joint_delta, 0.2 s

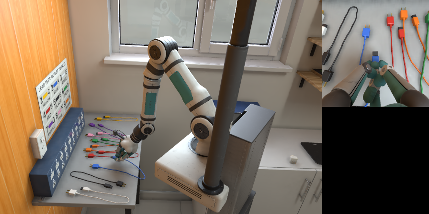R joints 2 39 136 134 35 -28, 506 88 49, 47 39 -79, -16 -85 -51, 14, tips 0 23 110, -21 10 84, 12 7 144, 4 -7 129, -11 -8 144. Torso joints 792. Base. Camera -285 825 944, 51 -71 -48, -80 -60 5

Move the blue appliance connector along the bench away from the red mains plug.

R532518520507532458501t500505490i502497510m486489489r505496494l516510489 B500500500
